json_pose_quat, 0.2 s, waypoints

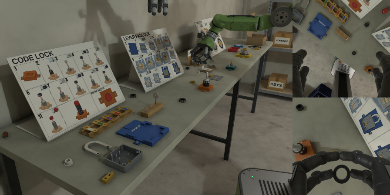R 534 -182 109, 41 43 -80, 73 -68 0, 0, tips 18 -9 130, 18 4 130, -18 23 130, -18 -22 130. L 671 280 404, 0 1 -100, 31 -95 0, 126, tips 18 74 147, 18 -74 147, -18 -74 147, -18 74 147. Base. Camera 494 1205 455, 21 -90 -38, -97 -23 0
{"right": {"position": [0.534, -0.182, 0.109], "rotation": [0.123, -0.870, -0.378, -0.291], "gripper": 0.000, "thumb": [0.018, -0.009, 0.130], "index": [0.018, 0.004, 0.130], "middle": [-0.018, 0.023, 0.130], "ring": [-0.018, -0.022, 0.130]}, "left": {"position": [0.671, 0.280, 0.404], "rotation": [0.002, -0.988, -0.155, -0.003], "gripper": 0.126, "thumb": [0.018, 0.074, 0.147], "index": [0.018, -0.074, 0.147], "middle": [-0.018, -0.074, 0.147], "ring": [-0.018, 0.074, 0.147]}, "base": [0.000, 0.000, 0.000]}

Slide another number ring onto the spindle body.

{"right": {"position": [0.520, -0.129, 0.117], "rotation": [0.148, -0.841, -0.437, -0.282], "thumb": [0.018, -0.007, 0.129], "index": [0.018, 0.002, 0.128], "middle": [-0.018, 0.020, 0.129], "ring": [-0.018, -0.020, 0.129]}, "left": {"position": [0.671, 0.280, 0.403]}}
